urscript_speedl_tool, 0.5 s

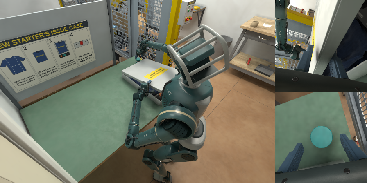R 30 822 1364, -25 92 30, 78 1 63, 78. L 112 771 869, 45 19 87, 3 97 -22, 33. Base. Camera 907, 1 70 71, 100 -2 0

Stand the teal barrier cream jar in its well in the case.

speedl(in_tool([-0.001, -0.003, 0.068, 0.01, 0.00, -0.01]), a=5) # right
rq_move(95) # right
speedl(in_tool([0.000, 0.000, 0.000, 0.00, 0.00, 0.00]), a=5) # left
rq_move(179) # left
set_base([0.000, 0.000, 0.000])
